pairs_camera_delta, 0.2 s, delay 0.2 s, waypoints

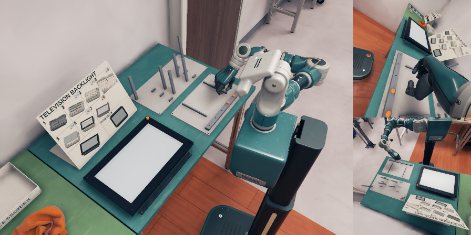R 230 -122 1546, -6 69 72, -78 42 -47, 11, tips 17 29 107, 17 66 108, 6 43 74, -10 40 66, -21 39 59. Base. Camera 1205, -1 -65 -76

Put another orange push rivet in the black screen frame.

position x=+30 y=+24 z=+44 rotation rx=+0.0 ry=+0.7 rz=-0.1 thumb thumb_x=+0 thumb_y=+0 thumb_z=+0 index index_x=+0 index_y=+0 index_z=+0 middle middle_x=+0 middle_y=+0 middle_z=+0 ring ring_x=+0 ring_y=+0 ring_z=+0 little little_x=+0 little_y=+0 little_z=+0 | base forward=+0 left=+0 turn_left=+0.0
